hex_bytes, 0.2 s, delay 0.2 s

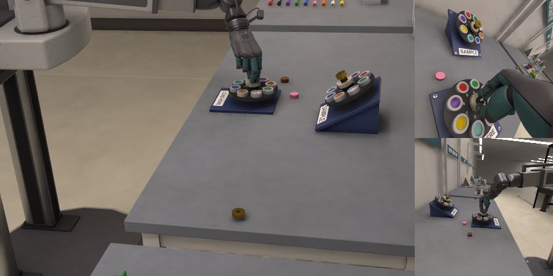R 81 749 1857, -1 100 0, 34 0 -94, 14, tips 14 34 122, 24 63 123, 6 62 123, -8 29 71, -17 31 63. Base. Camera 831, -3 45 89, 100 7 0

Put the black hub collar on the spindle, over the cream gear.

8047FD7FF7FF80080ED978007C780A8038148028008168068038018127F07F97F6800800800
